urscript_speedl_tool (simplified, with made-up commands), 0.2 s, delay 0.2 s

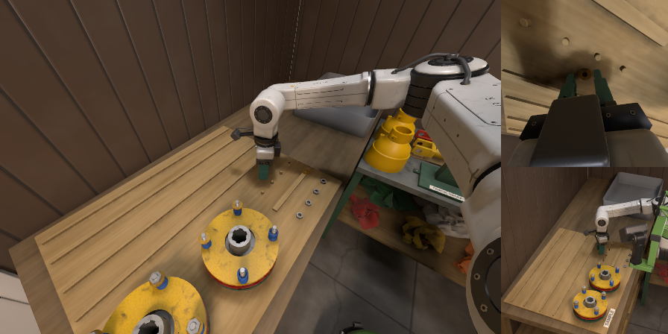R 42 441 434, 0 100 0, -5 0 -100, 35. Base. Camera 1300, 0 70 72, 100 0 0

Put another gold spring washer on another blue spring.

speedl(in_tool([-0.003, -0.003, 0.004, 0.00, 0.00, 0.00]), a=5)
rq_move(169)
set_base([0.000, 0.000, 0.00])
